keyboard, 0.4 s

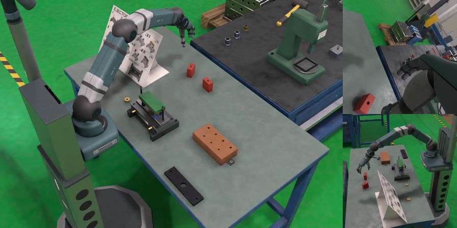R 76 1184 1663, 12 99 -7, 44 1 90, 72, tips 15 3 124, 24 90 125, 7 90 125. Base. Camera 1411, 0 72 69, 100 1 0

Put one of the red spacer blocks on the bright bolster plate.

> d17 f85 s9 k1 q2 l3 x1
